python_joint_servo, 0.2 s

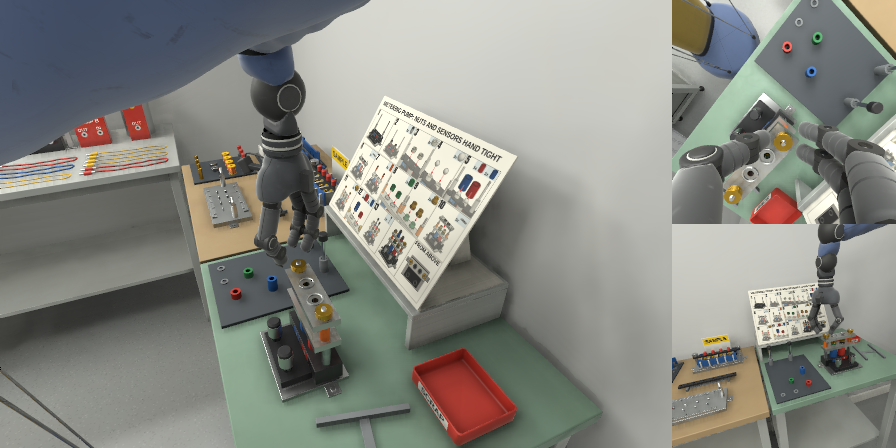R joints 121 45 -118 128 -73 14 152, 603 -227 1043, -1 2 -100, 96 29 0, 32, tips 0 -28 177, 15 27 178, -15 26 178. Torso joints 705. Camera 284 -696 1435, 57 63 -53, 73 -68 -2
arm.servo_j([2.111, 0.791, -2.052, 2.231, -1.268, 0.249, 2.661])
arm.gripper.move(0.032)
arm.move_thumb(0.000, -0.028, 0.177)
arm.move_index(0.015, 0.027, 0.178)
arm.move_middle(-0.015, 0.026, 0.178)
torso.move(0.705)

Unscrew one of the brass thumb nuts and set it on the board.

arm.servo_j([2.121, 0.807, -2.049, 2.224, -1.293, 0.256, 2.857])
